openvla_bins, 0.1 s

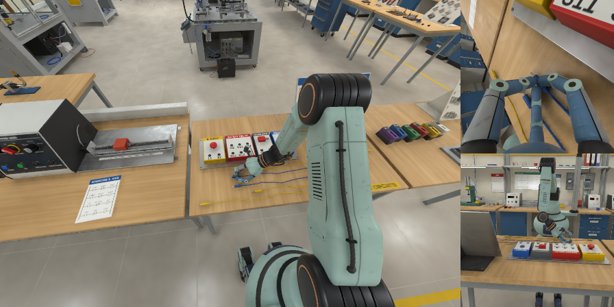R 31 112 777, -73 47 49, 67 36 65, 7, tips 0 -11 143, 11 4 143, -11 4 143. Base. Camera 715, 0 -58 -81

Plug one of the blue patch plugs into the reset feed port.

128 128 128 128 128 128 0 128 129 128 127 128 128 128 128 128 128 128 128
